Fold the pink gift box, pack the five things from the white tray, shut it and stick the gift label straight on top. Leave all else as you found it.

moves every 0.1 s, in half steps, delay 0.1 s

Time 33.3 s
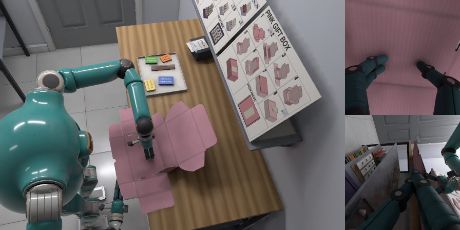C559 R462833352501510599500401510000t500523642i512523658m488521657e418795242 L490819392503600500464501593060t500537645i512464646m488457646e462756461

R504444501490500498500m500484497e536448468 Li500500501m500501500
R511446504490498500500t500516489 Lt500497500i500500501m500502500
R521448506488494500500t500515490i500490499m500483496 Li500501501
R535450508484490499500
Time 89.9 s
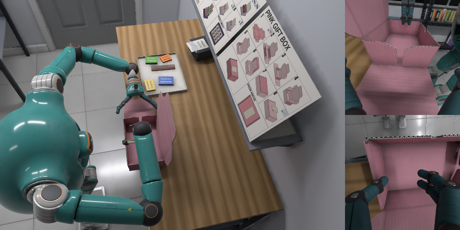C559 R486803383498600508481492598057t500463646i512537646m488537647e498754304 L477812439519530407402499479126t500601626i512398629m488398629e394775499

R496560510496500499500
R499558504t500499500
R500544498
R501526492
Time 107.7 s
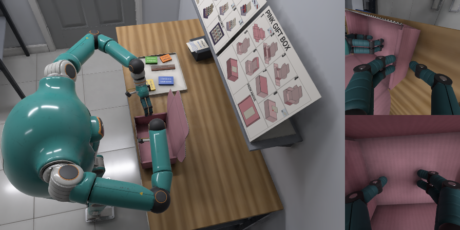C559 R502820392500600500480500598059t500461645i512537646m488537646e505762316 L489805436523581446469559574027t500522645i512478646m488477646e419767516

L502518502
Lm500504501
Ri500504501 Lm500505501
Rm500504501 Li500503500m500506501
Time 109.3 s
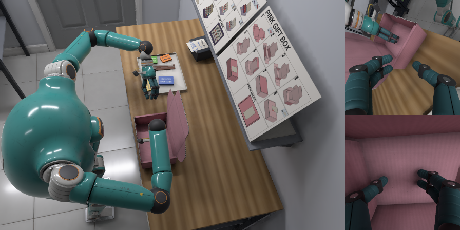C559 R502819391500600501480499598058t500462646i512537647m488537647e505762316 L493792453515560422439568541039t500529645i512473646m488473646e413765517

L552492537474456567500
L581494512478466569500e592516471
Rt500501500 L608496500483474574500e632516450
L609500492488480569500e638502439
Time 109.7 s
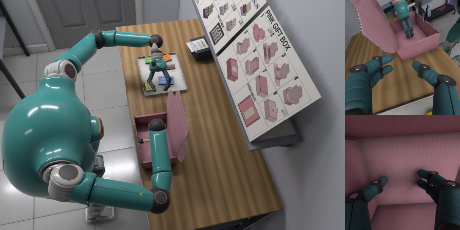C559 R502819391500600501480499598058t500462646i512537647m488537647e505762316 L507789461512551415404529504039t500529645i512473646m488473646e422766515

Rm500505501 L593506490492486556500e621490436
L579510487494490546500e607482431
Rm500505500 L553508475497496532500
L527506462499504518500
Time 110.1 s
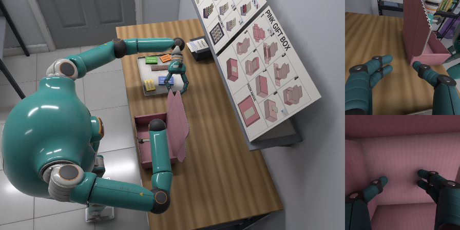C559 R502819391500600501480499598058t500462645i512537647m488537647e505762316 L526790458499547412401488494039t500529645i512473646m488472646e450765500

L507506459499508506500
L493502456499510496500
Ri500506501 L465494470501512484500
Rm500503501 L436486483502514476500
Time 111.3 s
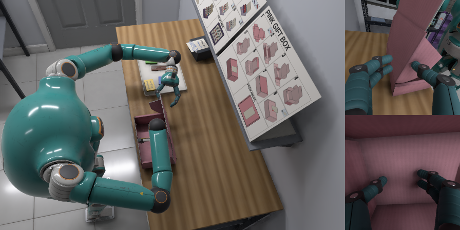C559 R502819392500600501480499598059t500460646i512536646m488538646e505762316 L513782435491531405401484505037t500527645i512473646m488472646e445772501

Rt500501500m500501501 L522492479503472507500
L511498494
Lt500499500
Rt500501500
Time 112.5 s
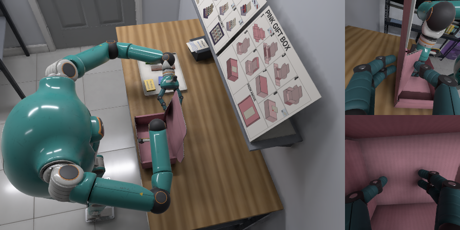C559 R502819392500600501480499598060t500461645i512538647m488539647e505762316 L518780428512534407403483481034t500531645i512480646m488481646e441772505

Li500504500m500505500
Li500504500m500505500
Li500504500m500505500
Rt500503500 Li500504500m500499500
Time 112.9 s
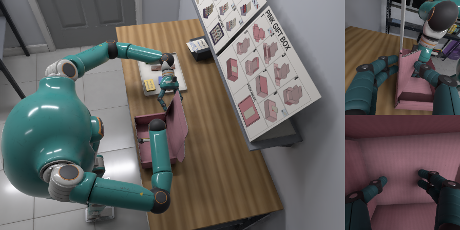C559 R502819392500600501480499598060t500461645i512538647m488538647e505762316 L518780428514534407403484480029t500531645i512484646m488486647e440772505

Ri500504501m500499500 Li500504500m500499500
Ri500503501m500498500 Li500504501
Li500501500
Lt500491498i500505498m500507498
Lt500482495i500511495m500513495
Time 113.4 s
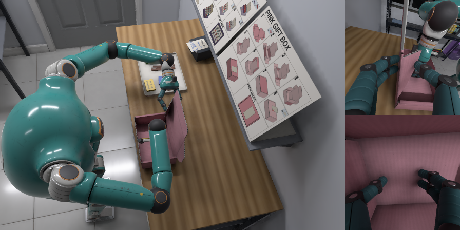C559 R502820392500600501480499598060t500461645i512538647m488538647e505762316 L518780428514534407403484480028t500531646i512487647m488485647e440772505

Lt500475492i500517492m500518492
Lt500480493
Rm500497500 Lt500485495i500514494m500516493
Rt500503500 Li500512495m500515494
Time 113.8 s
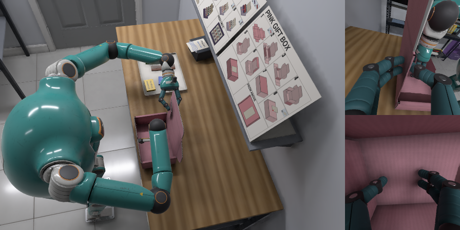C559 R502820392500600501480499598060t500461645i512538647m488539647e505762316 L518780427514534407403484480003t500516642i512497643m488494643e440772505

Rt500504500 Lt500491497i500510496m500513495
Lt500488495i500511495m500514494
Ri500502500 Lt500487495
Lt500485494i500512495m500515493
Rm500496500
Ri500502501
Rm500496501
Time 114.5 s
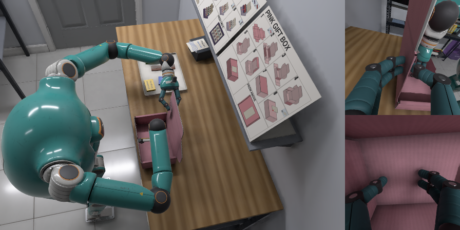C559 R502820392500600501480499598060t500461645i512538646m488538646e505762316 L518780427514534407403484480002t500517643i512499644m488496645e440772505

Ri500501501 Lt500484494i500512494m500516492
hold
Rt500505500m500496501 L500500502t500491497i500507497m500509496
L495500503500502502500t500499500i500501500m500501500
L493500507498504502500t500501500i500499500m500499500
Ri500501501 L492500513498508500500t500503499i500497499m500498499
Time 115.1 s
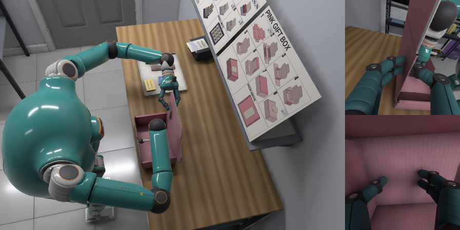C559 R502820392500600501480499598060t500461645i512538647m488538647e505762316 L517780428513534407403484481004t500518644i512498645m488495646e440772505

Rm500495500 L491500517498512500500t500504499i500497499m500497499
L493502519498516500500t500507500i500489500m500491499
L492502525496520499500t500514501i500479501m500480500
Rt500506500 L492502533494526499500t500516501i500475500m500479499
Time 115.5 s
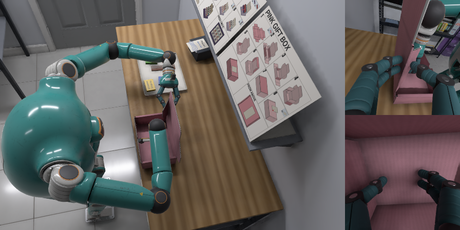C559 R502820392500600501480499598060t500461645i512538647m488538647e505762316 L515780431503532405402484491019t500525644i512490645m488487646e441772504

L488500545496526499500t500511501i500483501m500485500
L481496552502516500500t500501501i500494501m500495501
L471492560508504501500t500494501m500501501e475472528
L463490571514496500500t500492501
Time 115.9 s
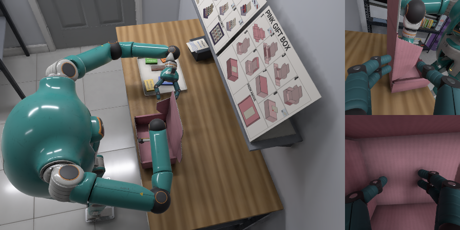C559 R502820392500600501480499598060t500461645i512538647m488538647e505762316 L511779442490532406401485505048t500536645i512471646m488470646e444771503

L467490561514494500500t500494500
Rm500495500 L485496530508496501500i500501500
Ri500501501 L499500506
Rt500506500 L502502500500500500500
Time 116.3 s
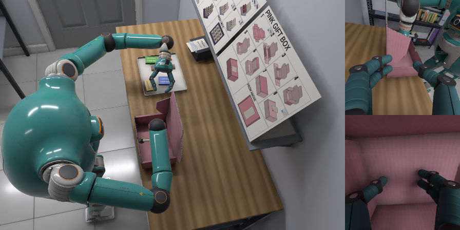C559 R502820392500600501479499598060t500461645i512538647m488538647e505762316 L505778452493539408401484501040t500529646i512472647m488472646e436765510

hold
L502500500
Ri500500501m500495500
hold
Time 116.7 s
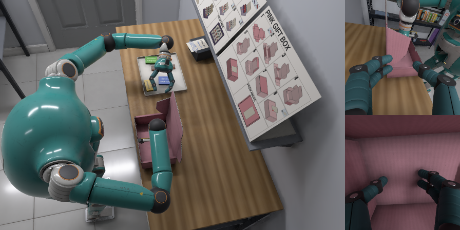C559 R502819392500600501479499598059t500461646i512538647m488538647e505762316 L505777452493539408401484501039t500529646i512472647m488472646e435765510

L504502499
hold
Rm500495500
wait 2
L462508496513508462500t500508500i500492500m500492500
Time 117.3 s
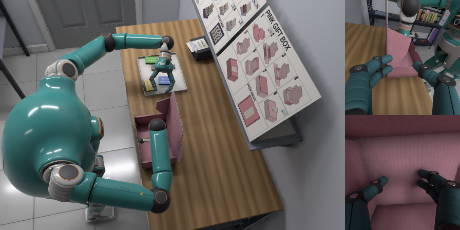C559 R502819392500600501479499598059t500461646i512538647m488538647e505762316 L505777451493539408401484501039t500529646i512472647m488472646e436765510

R500516498 L422518491523516423500t500510500i500490500m500490500
R502490498 L415520489527522415500e389484542
R504460501 L427520485528526422500
R506434501504500501500t500499500i500499500m500501500 L442522482529528428500
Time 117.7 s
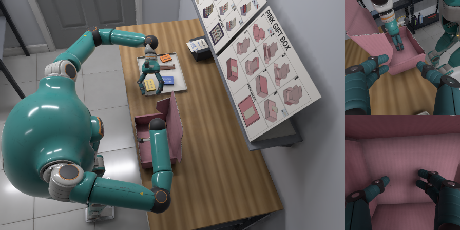C559 R502817392500600500480500598053t500466646i512538647m488534647e505761316 L491781449506554416407534515057t500538646i512464647m488464646e419763517

R501432496512498502500t500496500i500499499m500503500 L456524482525530437500
R497436483535500508500t500495500m500504500 L475524479522532445500
R497440469555500513500 L490524476523536451500
R502448452561500513500 L506524463526542456500
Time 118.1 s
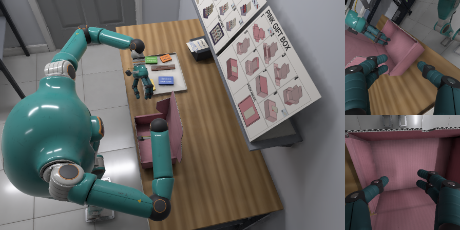C559 R502802390496598519480480596057t500463646i512537647m488536647e505756308 L483787445516564425439566544059t500539645i512463647m488463646e407763519

R506456442557500512500 L519522448531544461500
R513464423553500513500 L525522437536542470500
R520470406551500513500 L527522427540534479500
R527470403548500514500 L525524413542520493500
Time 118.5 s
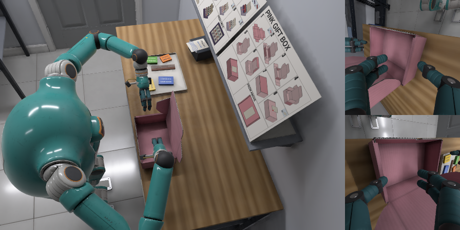C559 R504792376488581558483441579058t500462645i512537647m488537647e490758276 L487792434512578438477563574059t500539645i512463646m488463646e420767515

R531468412548502516500 L522526406546508504500
R543466424548510529500 L516534420554500507500
R556464435545518544500 L510542443562498505500
R567460443543522558500 L506552463561498498500
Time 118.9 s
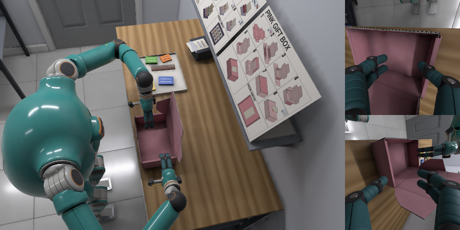C559 R512783358481552583500415553058t500462645i512537647m488537647e470758258 L491799416508595471481530593059t500539645i512463647m488463646e450765500

R567462451540524564500e497556516 L502560476554498495500e573484417
R541478473523516541500e500542514 L500564490531498497500e538488454
R514494492507506515500 L500560498511498498500e509506485
L500550502
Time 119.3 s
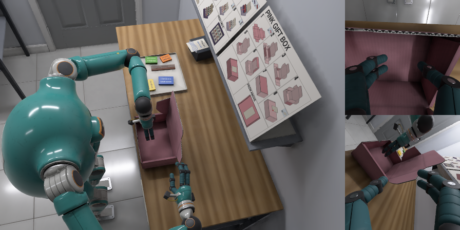C559 R523776349480524595536412530058t500462645i512537647m488537647e469768259 L492812413510599503479500598059t500539645i512463647m488463646e467761483

R499502504500500500500 L498540500
L498530500
L498522500
L500516502
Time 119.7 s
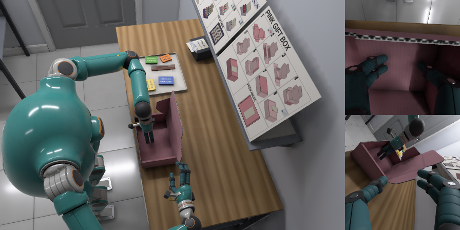C559 R523776350480524595537412530058t500462645i512537647m488537647e469768260 L492819412511599502479500598058t500539645i512464646m488463646e466765483

R500502500 L499514504502500502500i500498501
Li500497502
hold
R504498501501502504500t500503500i500497500m500497500 Li500497502
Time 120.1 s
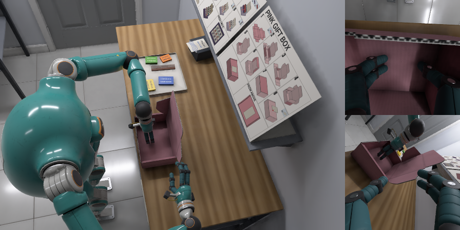C559 R523776350480524595537412530058t500462645i512537647m488537647e469769260 L492819412511599501479501598058t500539645i512464645m488463646e465766483

R522484502507510532500t500504500e507530517
R540470503514518561500t500503500e512560537 Li500496502
R541470507515518566500t500505499i500496499m500496499e509564540 Li500496502
R532476514513516557500t500500499i500499500m500499500e505546529 Li500495503
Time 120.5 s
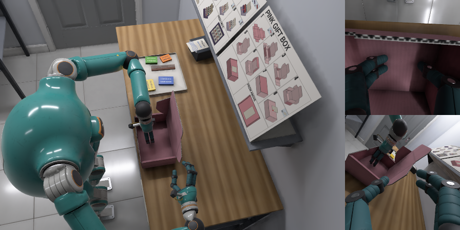C559 R529772350483512598564426520053t500465646i512535647m488535647e470775263 L492819412511599501479501598058t500539645i512464645m488463646e465766483

R518482523511512542500t500499500e501528518
R511488532507510530500e499524516
R500494549504506515500i500501500e502528523 Li500494503
R491500565501502504500
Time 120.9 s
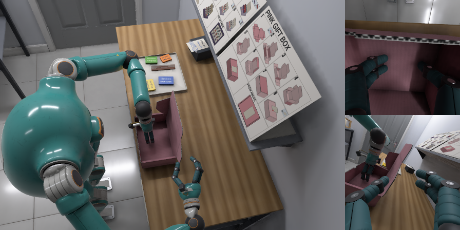C559 R532768356489501599584446510052t500464645i512534647m488534647e471783269 L492819412511599501479502598058t500539645i512464646m488463646e465766483

R491500578 Li500493503
R494502584
R495500586 Li500492502
R496500581 Li500492502
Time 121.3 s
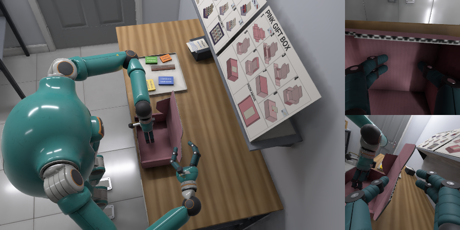C559 R530768374489500599584447509053t500464645i512534646m488534647e474787276 L492819412511599500479502598058t500539645i512464647m488463646e465766484

R498502548
R499502516 Li500492502
R502500500 Li500491502
hold
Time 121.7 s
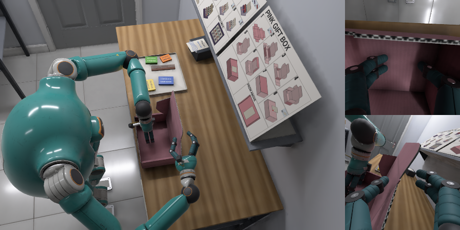C559 R529768383489501599584447509053t500464645i512534646m488534647e478789281 L492819413511599500479502598058t500539645i512464647m488463646e465766484

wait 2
Li500490502
R502502498
hold
R502500498
Li500489501
hold
R500502500501502492500t500508500i500492500m500492500
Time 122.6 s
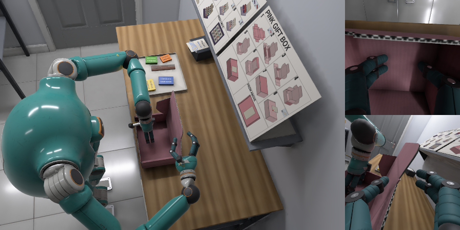C559 R530768382489501599584447509053t500464645i512534646m488534647e478789281 L492819413511599500479502598059t500539645i512463646m488463646e465766484

R498504500504504478500t500512500i500488500m500488500e490506496 Li500489502
R496506499504506464500t500512500i500488500m500488500 Lt500501500
R494502499502506452500t500503499i500497499m500497499 Li500488502
R490498500502508441500t500511497i500492498m500492498
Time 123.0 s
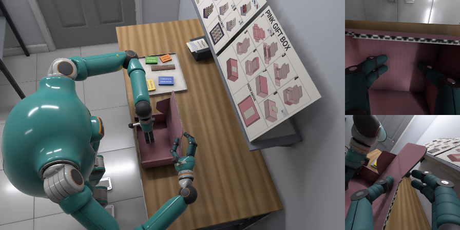C559 R529769382493500600572431505031t500475645i512524646m488523647e476790280 L492819413511599501479502598059t500539645i512463646m488463646e465765484

R488496500500510427500t500503500i500498500m500498500
R486496500500512417500t500509498i500493499m500493499
R484496499499514411500t500515495i500487497m500490497e468526495
R484498501498516406500t500519493i500484495m500489496e466524494
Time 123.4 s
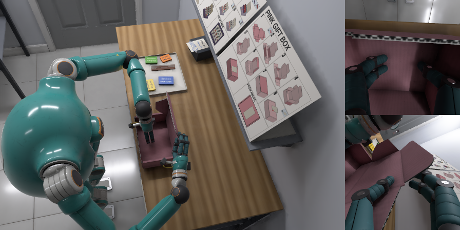C559 R525768382501502600524403501030t500475645i512526647m488519646e471795280 L492819413511599501479502598059t500539645i512463646m488463646e465765484

R487500502494518406500t500517494i500486496m500494498
R487502504490518407500t500510497i500488497m500500501 Li500487502
R485508506487516412500t500498501i500494499m500504502
R485514507483514412500t500492503i500497499m500506502
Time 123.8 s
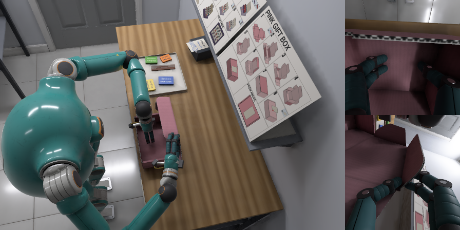C559 R522767382516502599458410508008t500491640i512521645m488512644e464800279 L492819413511599501479502598059t500539645i512463646m488463646e465765484

R486518508479510409500t500491504i500499500m500506502
R490518508481508422500t500491503i500499500m500506501
R497514506486504449500t500493502i500499500m500505501
R502508502494500485500t500495501i500499500 Lt500502500
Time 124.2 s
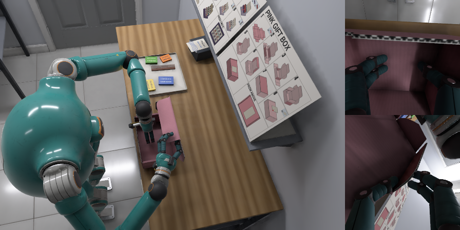C559 R519769383525502597416451523021t500482644i512522646m488518646e458804280 L492819413511599501479502598059t500539645i512463646m488463646e465765484

R504502501503494521500t500496501i500499500m500503501 Li500486502
R506500499509490544500t500499500m500501500
R509498497511490557500t500501500i500497499m500498500
R511496496512490561500t500503499i500495498m500497499
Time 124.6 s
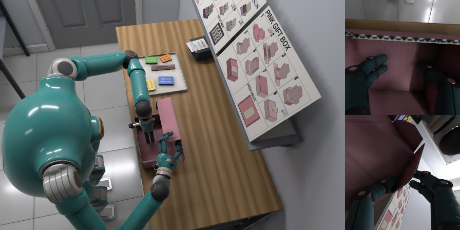C559 R520769383521502598425436518026t500479644i512524647m488521646e459803280 L492819413511599501479502598059t500539646i512463646m488463646e465765484

R511494496512490561500m500497499
R511496496510490559500 Li500486503
R511498496507490556500t500496502i500497500m500503501
R511500498505490554500t500496502e521482494
